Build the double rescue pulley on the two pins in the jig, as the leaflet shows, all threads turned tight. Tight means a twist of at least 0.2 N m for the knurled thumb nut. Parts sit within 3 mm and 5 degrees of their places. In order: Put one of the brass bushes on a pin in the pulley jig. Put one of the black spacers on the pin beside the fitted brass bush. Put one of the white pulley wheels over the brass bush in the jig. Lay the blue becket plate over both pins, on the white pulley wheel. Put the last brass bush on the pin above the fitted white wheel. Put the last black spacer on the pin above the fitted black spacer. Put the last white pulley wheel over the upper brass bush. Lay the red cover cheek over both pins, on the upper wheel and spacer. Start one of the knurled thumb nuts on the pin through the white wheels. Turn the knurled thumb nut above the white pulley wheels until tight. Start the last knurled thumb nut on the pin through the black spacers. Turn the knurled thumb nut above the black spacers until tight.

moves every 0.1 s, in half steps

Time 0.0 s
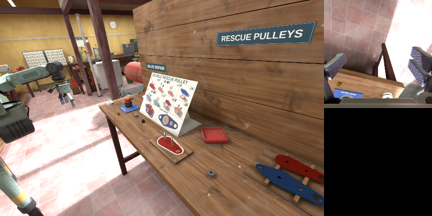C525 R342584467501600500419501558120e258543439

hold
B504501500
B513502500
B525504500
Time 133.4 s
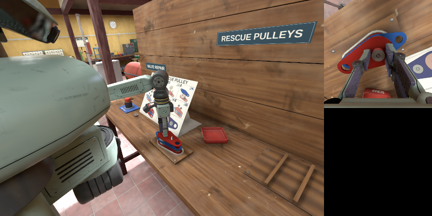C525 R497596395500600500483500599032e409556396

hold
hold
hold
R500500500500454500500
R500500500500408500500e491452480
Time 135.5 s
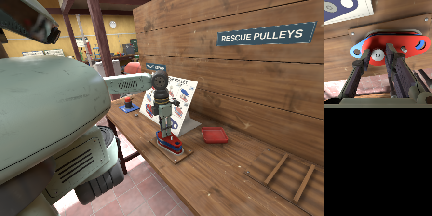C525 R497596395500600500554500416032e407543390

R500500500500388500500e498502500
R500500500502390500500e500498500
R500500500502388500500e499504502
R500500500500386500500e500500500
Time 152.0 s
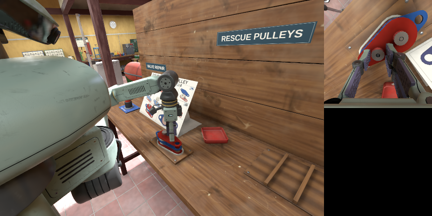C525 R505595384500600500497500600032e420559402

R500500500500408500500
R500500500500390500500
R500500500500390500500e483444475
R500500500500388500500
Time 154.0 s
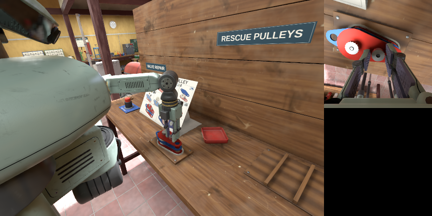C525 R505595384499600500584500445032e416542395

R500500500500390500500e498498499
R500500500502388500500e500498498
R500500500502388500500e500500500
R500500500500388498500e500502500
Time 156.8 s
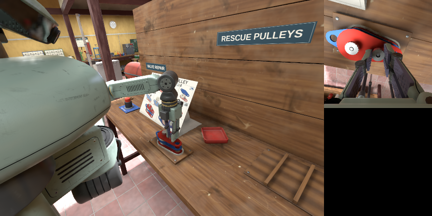C525 R505596384500600500569500428024e418551399

R500500500500612502500e504494499
R500500500500612502500e502496500
R500500500500610502500e500494498
R500500500500614502500e500494498
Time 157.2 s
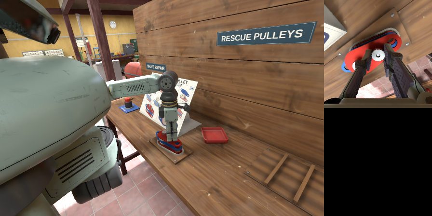C525 R505596384500600500495500400024e418551399

R500500500500610500500e502502501
R500500500500612500500e500504502
R500500500500612502500e503506503
R500500500500612502500e500494498
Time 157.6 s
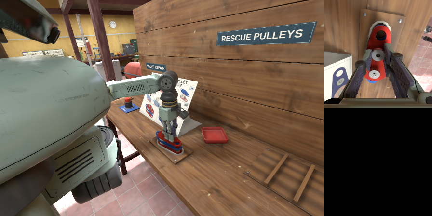C525 R505596384500600500423500436024e418552399

R500500500500612500500e500500500
R500500500500612500500e498498499
R500500500500610502500e500498500
R500500500500612500500e500502500
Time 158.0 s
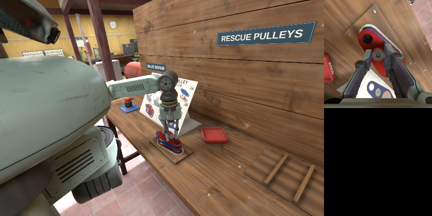C525 R505596384501600500401501513024e418551399

R500500500500612502500e500492498
R500500500500610502500e502496500
R500500502500614502500e500498500
R500500502500612502500
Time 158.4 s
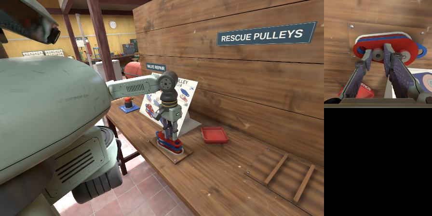C525 R505596384501600500441500581024e418551399

R500500502500612502500e515538517
R500500500500606500510
R500500500500564500508
R500500500500524502500
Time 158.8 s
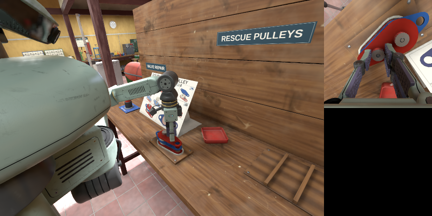C525 R505596384500600500498500600031e420560402

hold
hold
hold
R498500500500454500500
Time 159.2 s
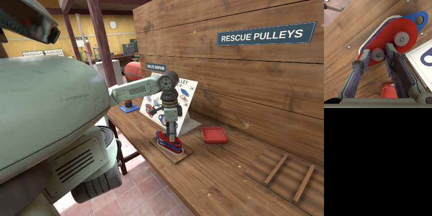C525 R505596384500600500495500600032e421559402

R500500500500408500500e481452482
R500500500501392498500
R500498500501390498500
R500500500500390500500
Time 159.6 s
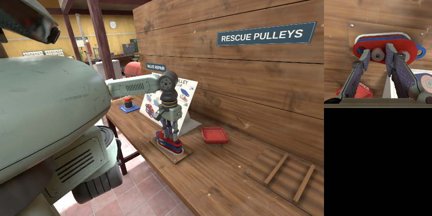C525 R505596384500600500425500566032e417549398

R500500500500390500500
R500500500500388498500e492470484
R500500500500390498500e497496497
R500500500500390498500e500502500
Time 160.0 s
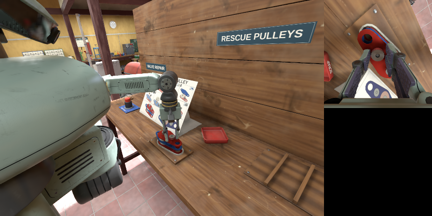C525 R505596384500600500401500489032e416542395

R500500500500390500500e500504502
R500500500500390500500e498496499
R500500500500386500500e500498500
R500500500500388500500e498500500
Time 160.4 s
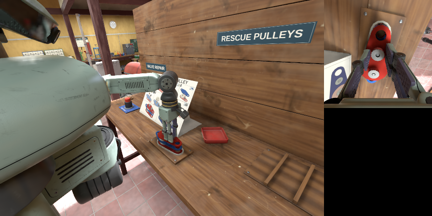C525 R505596384500600500440500420032e416542395

R500500500502390500500e500496498
R500500500502388500500e500500500
R500500500500388500500e502498500
R500500500500390498500e500502500
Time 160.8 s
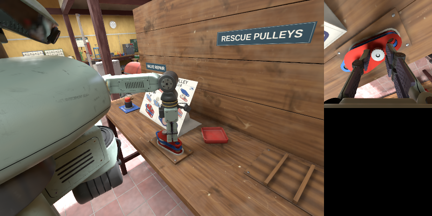C525 R505596384500600500517500401032e416542395

R500500500500386500500e499508504
R500500500500386500500e500502502
R500500500502388500500e500498500
R500500500502388500500e500502500
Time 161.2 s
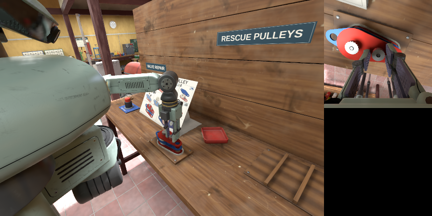C525 R505596384500600500584500446032e416542395

R500500500500392500500e501496498
R500500500500388500500e500500500
R500498500500388500500e498496499
R500500500500390498500e495498497
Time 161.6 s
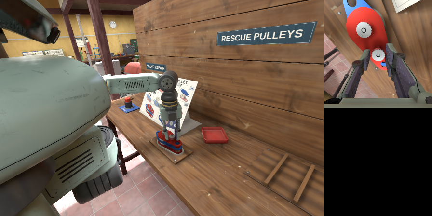C525 R505596384500600500597500525032e416542395

R500500500500390500500e498500500
R500500500500390500500e499494496
R500500500502396500500
R500500500502434500500e496474484
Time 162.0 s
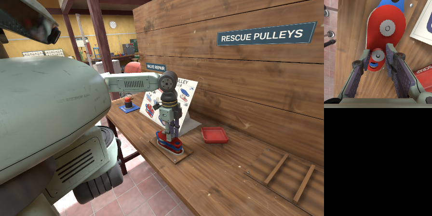C525 R505596384500600500552500585032e415539393

R500500500500474500500
hold
R500500500500502500481
R500500498500502500500
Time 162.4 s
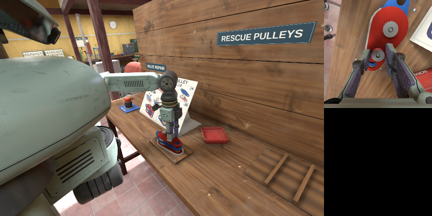C525 R505596384500600500549500587029e415538392

R500500500
hold
R500500500
hold
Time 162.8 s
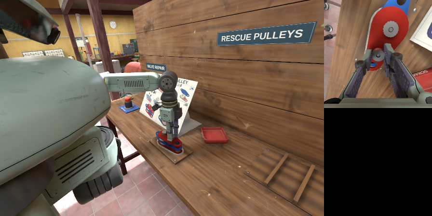C525 R505596384500600500549500587024e415538392

hold
hold
R500500500500546500500
R500500500500592500500
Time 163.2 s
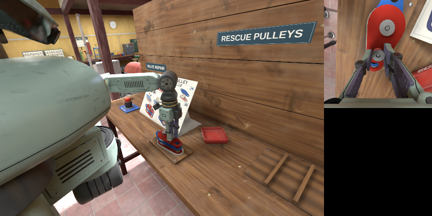C525 R505596384500600500567500574024e415539393

R500500500500608500500e510558531
R500500500500610500500
R502500500500610500500
R502500500500610502500e509520510
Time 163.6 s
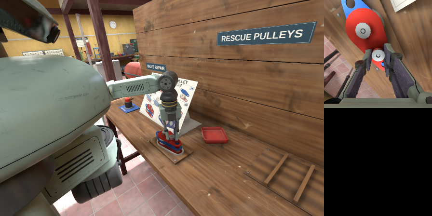C525 R505596384500600500600500502024e418551399

R500500500500612502500e502496500
R500500500498612500500e500500500
R500500500499612502500e500496500
R500500500500610502500e502496500
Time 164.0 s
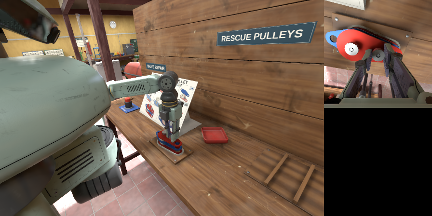C525 R505596384500600500569500427024e418551399

R500500500500610500500e500496498
R500500500500612500500e500494498
R500500500500612500500e502502501
R500500500500614502500e500502502
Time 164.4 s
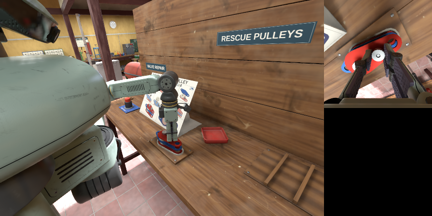C525 R505596384500600500494500400024e418551399

R498500500500610502500e503508503
R498500500500612500500e497496497
R498500500500610500500e498500499
R498500500500610500500e500502500
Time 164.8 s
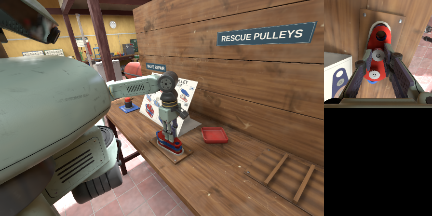C525 R505596384500600500423500436024e418551399

R500500500500614502500e500496500
R500500500500612502500e500496500
R498500500500612500500e497494497
R499500502500610500500e498500499
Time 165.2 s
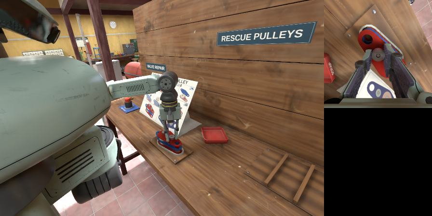C525 R505596384501600500401501514024e417551399

R499500502500612502500e500498500
R500500502500612502500e505508505
R500500502500610502500e503504503
R500500502500614500500e506516507
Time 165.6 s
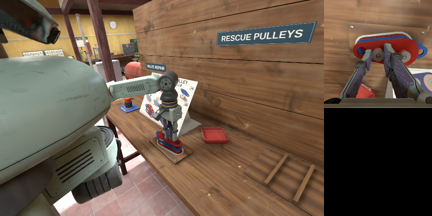C525 R505596384500600499443501582024e418552399

R500500502500612500500
R500500502502602500510
R500500502500566500508
R498500500500524502500
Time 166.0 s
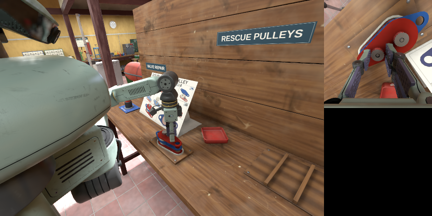C525 R505596384500600500499500600032e420560402

hold
hold
hold
R500500500500454500500
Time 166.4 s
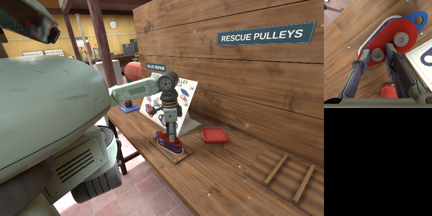C525 R505596384500600500496500600032e420560402

R500500500500408498500
R500500500500388498500e482446478
R500500500500388500500
R500500500500392500500
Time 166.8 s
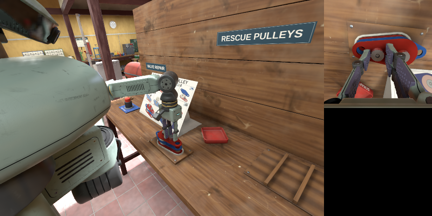C525 R505596384500600500425500566032e417550398

R500500500500388498500e489442472
R500498500500388498500e491460480
R500498500500388500500e498484492
R500500500500390500500e500506502
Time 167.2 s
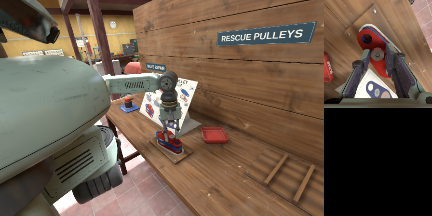C525 R505596384500600500400500491032e416542395

R500500500500388500500e501508504
R500500500501388498500e500498498
R500500500502390500500e500500500
R500500500500388500500e500496498
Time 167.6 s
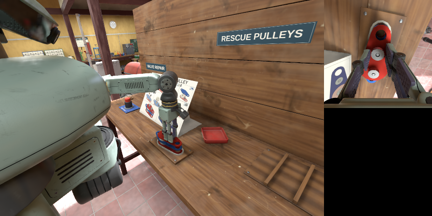C525 R505596384500600500440500420032e416542395

R502500500500390498500e500500500
R500500500500388500500e500500502
R500500500500388500500e500502502
R500500500500388500500e500504502
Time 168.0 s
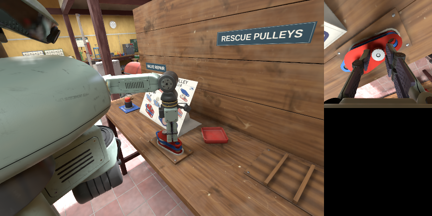C525 R505596384500600500517500402032e416542395

R500500500502388500500e500504502
R500500500502388500500e500496498
R500500500500390500500e498500500
R500500500500390498500e498498499
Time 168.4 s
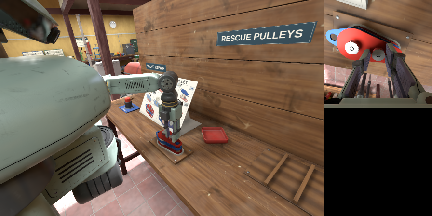C525 R505596384500600500584500446032e416542395

R500500500500390500500e500500500
R500500498500388500500e500502500
R500500500500390500500e497494497
R500500500500388500500e500500500
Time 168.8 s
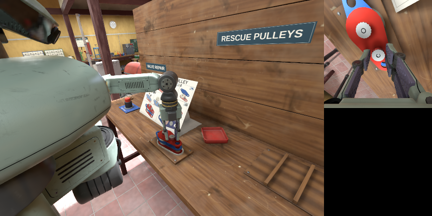C525 R505596384500600500597500525032e416542394

R500500500500388500500e499488494
R500500500502388500500e499494496
R500500500502398500500e498486492
R500500500500436500500
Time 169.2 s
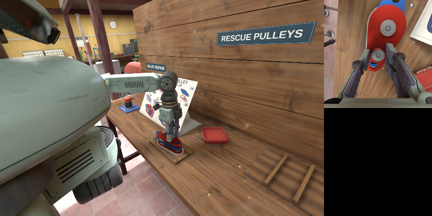C525 R505596384500600500553500585032e416540393

R500500500500476500500
hold
R500500500500500500481
hold
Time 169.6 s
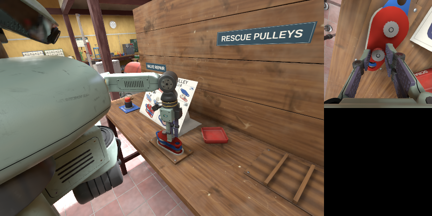C525 R505596384500600500549500587029e416538393

hold
hold
hold
hold
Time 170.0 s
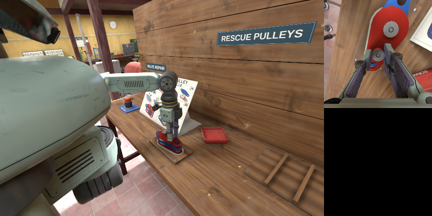C525 R505596384500600500549500587024e416538393

hold
hold
R500500500500546500500
R500500500500592500500e507552527
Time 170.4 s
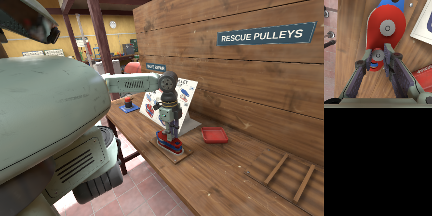C525 R505596384500600500567500574024e416540394

R500500500498612500500
R500500500498612500500
R500500500500612500500e508538516
R500500500500612500500e506520509
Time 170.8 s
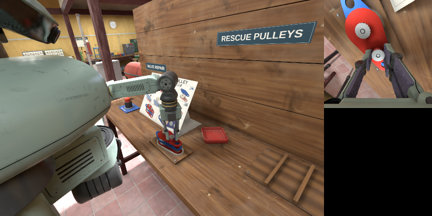C525 R505596384500600500600500501024e417551399

R500500500500610502500e502496500
R500500500500612502500e502496500
R500500500500612502500e502496500
R500500500500612502500e502494500
